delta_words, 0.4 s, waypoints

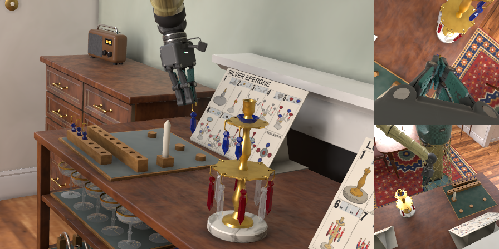R 24 365 1607, 26 94 -20, -61 0 -79, 2. Base. Camera 657, 2 26 96, 100 -7 0

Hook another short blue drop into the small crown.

R right 66 up 13 near 67 tipnear 1 cw 12 close 2 B500500500
